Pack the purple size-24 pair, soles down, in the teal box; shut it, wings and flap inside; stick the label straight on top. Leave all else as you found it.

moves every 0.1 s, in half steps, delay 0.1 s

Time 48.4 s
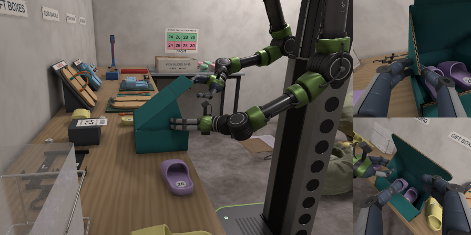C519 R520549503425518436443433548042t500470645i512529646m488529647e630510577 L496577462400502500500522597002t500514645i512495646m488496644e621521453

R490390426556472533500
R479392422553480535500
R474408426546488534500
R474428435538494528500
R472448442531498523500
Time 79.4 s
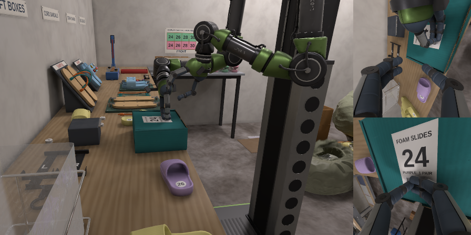C519 R488579490508590458483543589000t500495645i512503645m488504645e561523556 L497550475432573490570568520040t500529646i512472647m488472647e598522443

R505482503
R505458509i500502501
R503434527500498500500t500496500i500507501m500506501
R502420547499498501500t500484501i500516501m500516501
R502416568t500476501i500521501m500518501
R503416578i500518501m500519501
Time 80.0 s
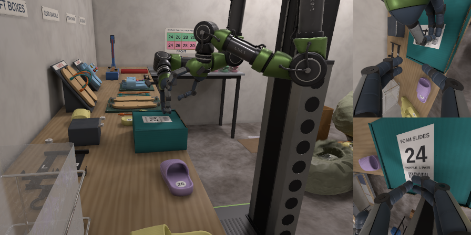C519 R489570494508590458482543589009t500487645i512513646m488513646e564523557 L497550475432573490570568520040t500529646i512472647m488472647e598522443

R504422577m500512500
R503436567501500499500
R503456545
hold
hold
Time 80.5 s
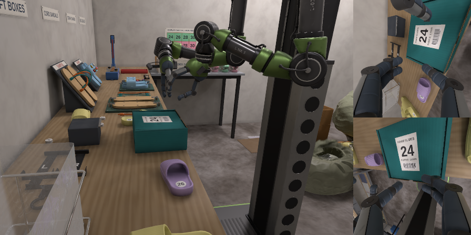C519 R489556508508590458482543589039t500471646i512527647m488528647e566523558 L497550475432573490570568520040t500529646i512472647m488472647e598522443

hold
hold
L518520514497500500500
L534544526
L553568541496502498500
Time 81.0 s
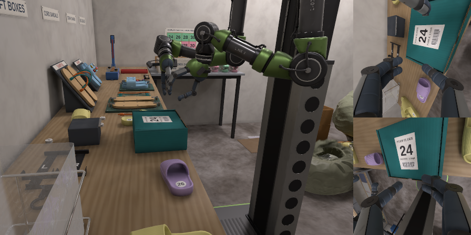C519 R489556508508590458482543589040t500471646i512527647m488528647e566523558 L498553477432573490570568519040t500529646i512472647m488472647e599522442

L565582549496502498500
L572590553493502498500
L572596553493502498500
L565600554
L555604553496502498500
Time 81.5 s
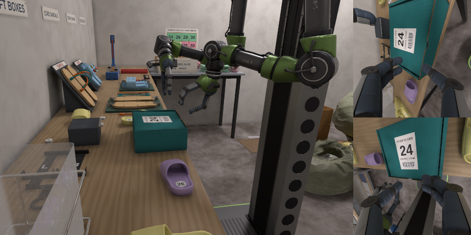C519 R489556508508590458482543589040t500471646i512527647m488528647e566523558 L511570487433573487571569515040t500529646i512472647m488472647e601520435

L534606547
L515606540499502499500
L493592531
L479574519
L467544508
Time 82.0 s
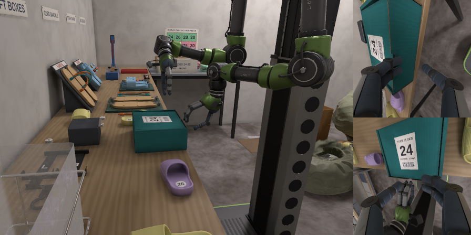C519 R489556508508590458482543589040t500471646i512527647m488528647e566523558 L513591495433573486572568514040t500529646i512472647m488472647e596521437

L462522499
L459506494
L458502492
L458500492
L461498492
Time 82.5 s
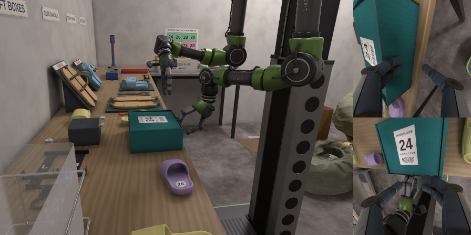C519 R489556508508590458482543589040t500471646i512527647m488528647e566523558 L506593494433573487572568514040t500529646i512472647m488472647e593522442

L476494494
L496486498i500500499m500499500
L524472500
L547454498
L555428486
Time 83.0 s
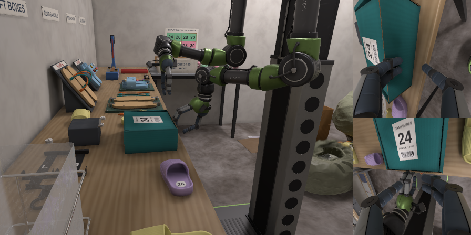C519 R489556508508590458482543589040t500471646i512527647m488528647e566523558 L505589493433573487572568514040t500529646i512472646m488472647e593522442

L551406476i500500501
L541398468
L534406469
L524434479
L513464488
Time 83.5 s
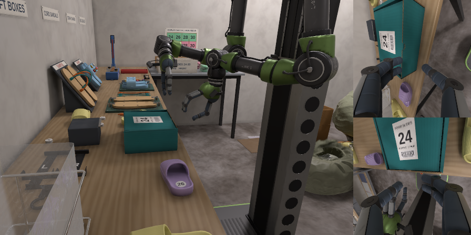C519 R489556508508590458482543589040t500471646i512527647m488528647e566523558 L514571488433573487572568514041t500529646i512472647m488472647e601520434

hold
hold
hold
hold
hold
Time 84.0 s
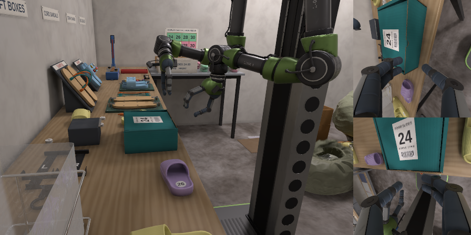C519 R489556508508590458482543589040t500471646i512527647m488528647e566523558 L514570488433573487572568514041t500529646i512472647m488472647e601520434

hold
hold
hold
hold
hold
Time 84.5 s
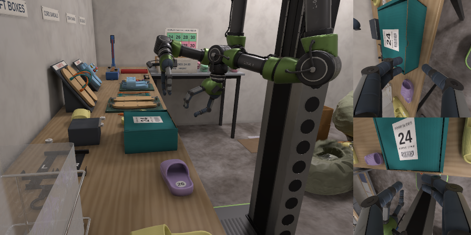C519 R489556508508590458482543589040t500471646i512527647m488528647e566523558 L514570488433573487572568514041t500529646i512472647m488472647e601520434

done
